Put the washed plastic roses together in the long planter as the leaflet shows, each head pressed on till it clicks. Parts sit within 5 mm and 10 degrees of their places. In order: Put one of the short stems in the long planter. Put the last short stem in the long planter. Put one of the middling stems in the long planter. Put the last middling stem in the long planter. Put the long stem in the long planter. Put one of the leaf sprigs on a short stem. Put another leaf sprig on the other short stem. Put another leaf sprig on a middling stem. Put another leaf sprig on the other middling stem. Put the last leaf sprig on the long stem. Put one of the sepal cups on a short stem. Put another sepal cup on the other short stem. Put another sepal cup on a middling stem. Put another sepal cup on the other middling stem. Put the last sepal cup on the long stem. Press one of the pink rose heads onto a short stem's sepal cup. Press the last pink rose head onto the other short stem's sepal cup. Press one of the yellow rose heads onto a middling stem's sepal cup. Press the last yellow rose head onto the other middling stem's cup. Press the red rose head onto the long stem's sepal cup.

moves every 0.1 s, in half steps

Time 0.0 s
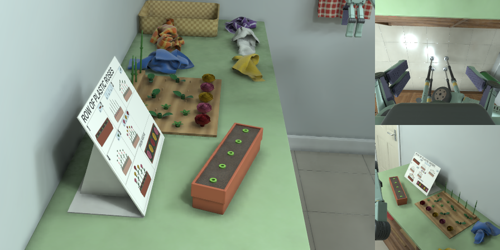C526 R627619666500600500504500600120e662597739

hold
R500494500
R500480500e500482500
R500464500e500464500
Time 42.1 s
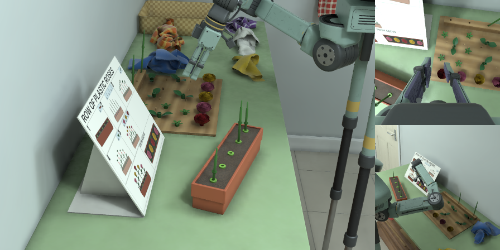C526 R504648649460591498496500600030e559614732

R437516589501510502500
R437516593501510502500
R438518592501508502500
R439516590501508502500
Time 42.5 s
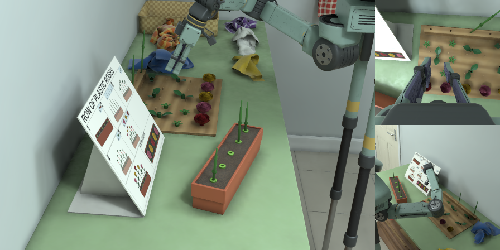C526 R492651666459591500502500600030e565619740

R438518590501508502500e517526521
R435518589501508502500e511528515
R436520587501508502500
R438520586
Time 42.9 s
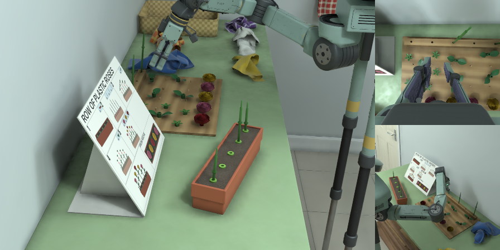C526 R477656688459591503508500600030e568624743

R443518577501502502500
R452516563501502502500
R465512542
R478508526
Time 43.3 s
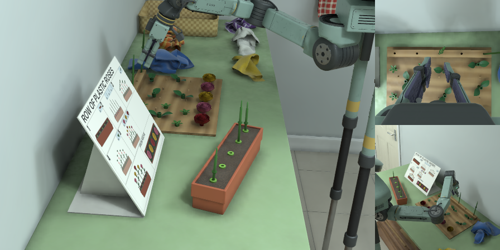C526 R466659702459591504510500600030e567627744

R489502511
hold
hold
hold
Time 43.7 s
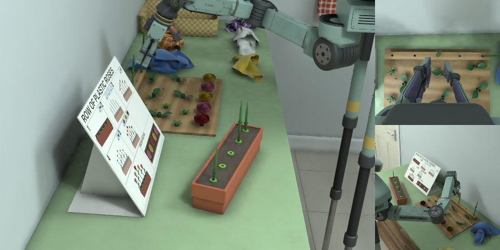C526 R465660704458591504510500600030e567627744

hold
R491508499
R481516501
R471522503
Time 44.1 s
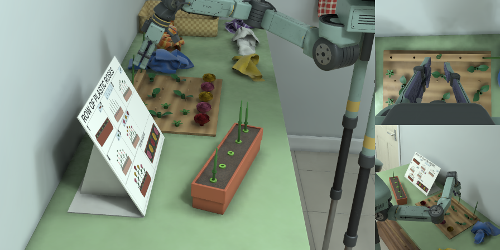C526 R462662704458591504510500600030e566628743

R467524503
R468522502
R474520500
R481516501
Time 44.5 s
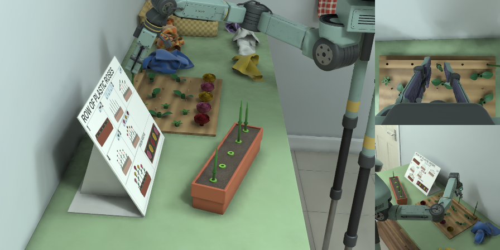C526 R456667705458591504510500600030e562630740

R487508501
hold
R498502501
R500502500500500500470
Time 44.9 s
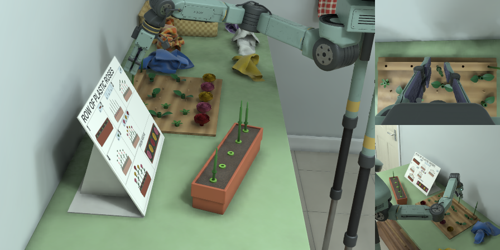C526 R455667705458591504510500600030e561630739

hold
hold
hold
hold
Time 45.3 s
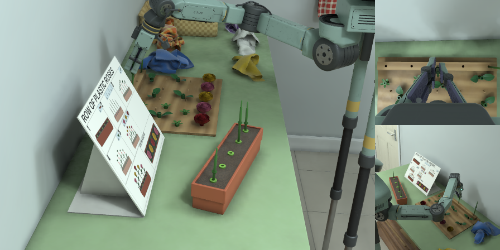C526 R455667705458591504510500600006e561630739

hold
hold
hold
hold
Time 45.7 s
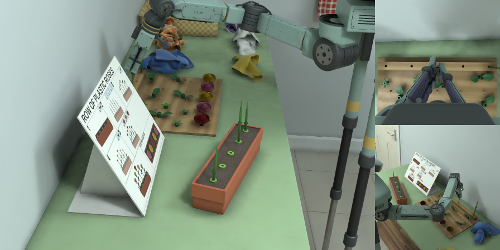C526 R455667705458591504510500600005e561630739

hold
R500476500
R500454500
R503442497
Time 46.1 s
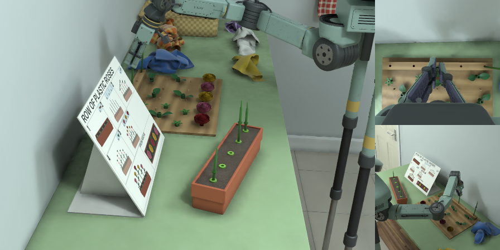C526 R455661705458591504510500600005e561628738

R507446486
R521460457500498500500
R536478425e495492493
R542488412500496500500
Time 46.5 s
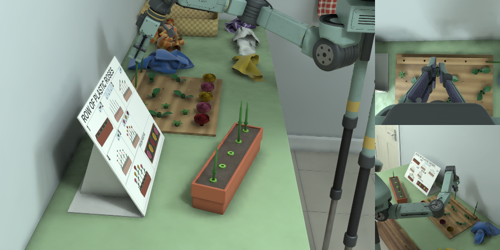C526 R460653693458591504508500600005e560623737

R544492406499496498500
R546492406499496498500
R549490402499496498500
R547492403501496497500
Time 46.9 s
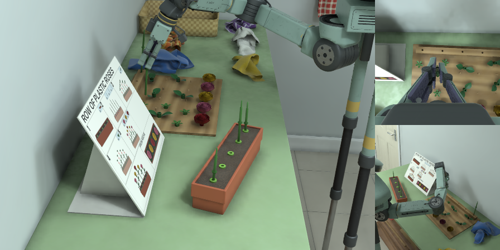C526 R470651672458591502505500600005e558620734

R547492403499496498500
R547492403499494498500
R547490403e471488460
R546490406499496498500e468488455
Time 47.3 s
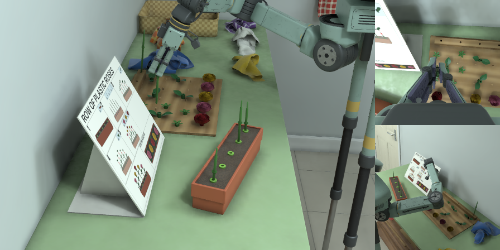C526 R480650651459591501502500600005e552617726

R545492404499496498500e470486452
R547492403499496498500
R546492406499496498500
R547490403499494498500
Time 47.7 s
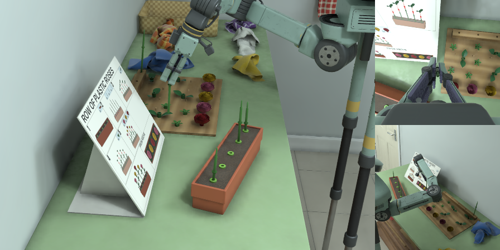C526 R490648630460592500499500600005e546613715

R547490403
R547490403499496498500
R546492406499496498500
R546492406499496498500e479490422
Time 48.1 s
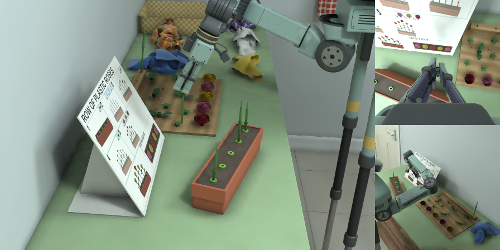C526 R501646609461592499496500600005e540608699

R546492406500496500500
R546492406500494500500
R549490402
R547490403497496499500
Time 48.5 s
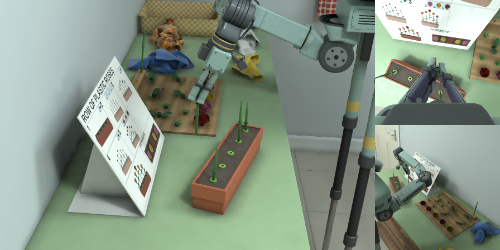C526 R511644588461592498493499600005e537605680

R546492406499496498500
R546492406499494498500
R546492406
R540500419498496501500
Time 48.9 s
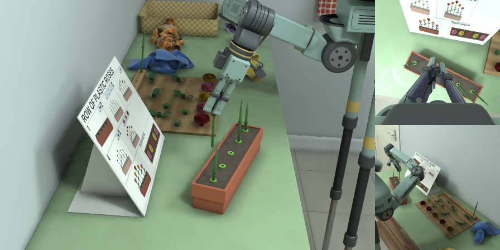C526 R520642568463593497490499600005e539603660

R529510438
R517518463
R507522486
R503514497
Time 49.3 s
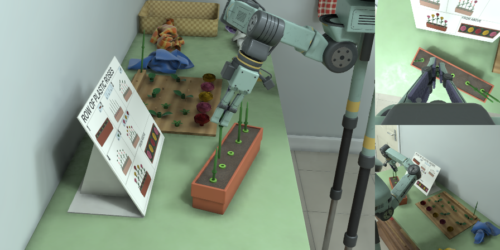C526 R524646561462592496489500599005e540604652

R500504500
hold
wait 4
R507506501
R512512502502498499500e496510500
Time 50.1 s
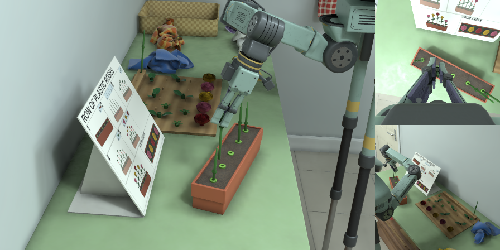C526 R524647561462592496489500599005e540604652

R512516502
R512516502
R507516501
R503516501
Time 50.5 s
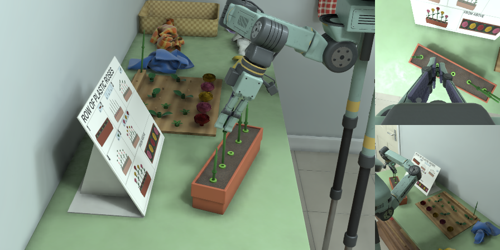C526 R526650561462593496488499599005e539606652

R500516500
R500512500
R500508500
hold
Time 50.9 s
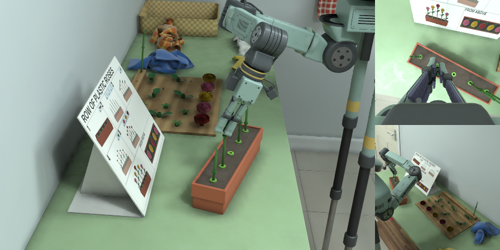C526 R526653561462593496488499599005e538607652

R500500500
hold
R500500500
R500508500
R500518500
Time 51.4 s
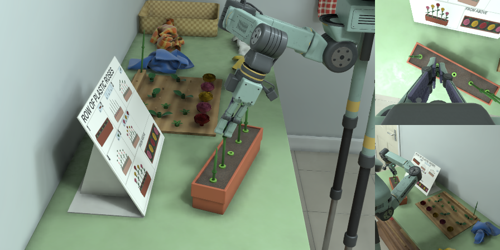C526 R526654561463593496488499599005e538608652

R500524500
R500526500
R500522500
R500516500
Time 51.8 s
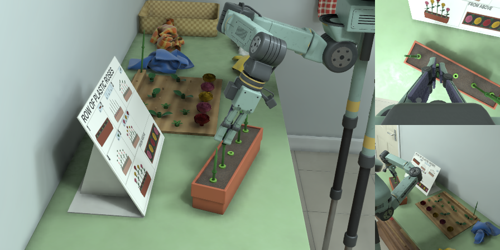C526 R526659561462593496488499599005e537610653

hold
R500504500500502500516
hold
hold
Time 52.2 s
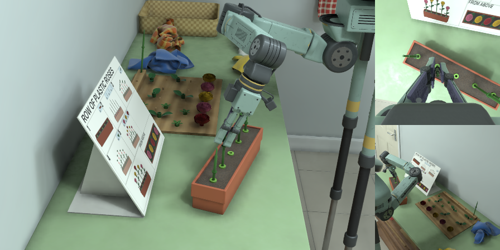C526 R526660561462593497489499599014e537610653

hold
hold
hold
hold
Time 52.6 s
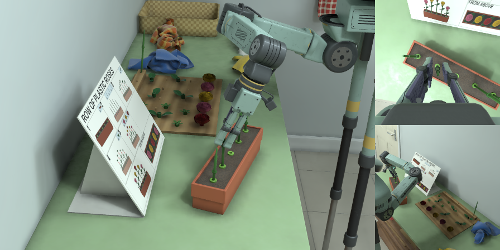C526 R526660561462593497489499599022e537610653

hold
hold
R500474500
R500444500
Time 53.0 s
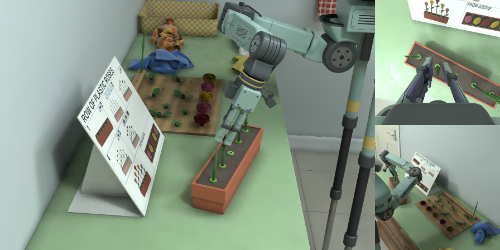C526 R526656561462593496489499599022e538609653

R501424502
R500420504498500501508
R493414520
R485410543500502500500
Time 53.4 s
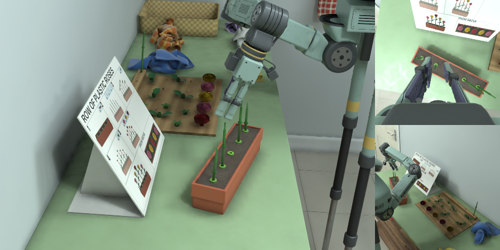C526 R525638564462592496489501599029e540601654

R477434570501506502500e501476556
R471466592501508502500
R464492603500510500500
R465504605500510500500
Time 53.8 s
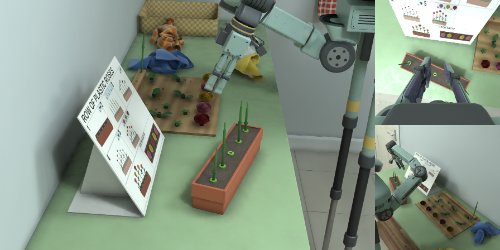C526 R520631582461592497494501600030e540598670

R467510604502508499500
R466512607502508499500
R466512607502510499500e507520592
R465512605503510501500e512522588
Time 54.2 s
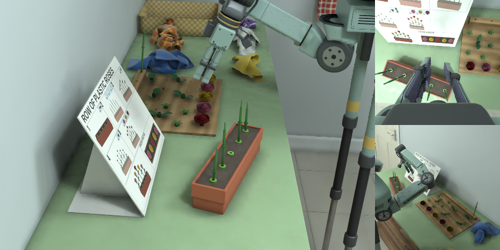C526 R512633607461592500502500600030e541601692

R466510602501510502500e518520586
R467510604500510500500
R466510607502508499500
R465510605502508499500
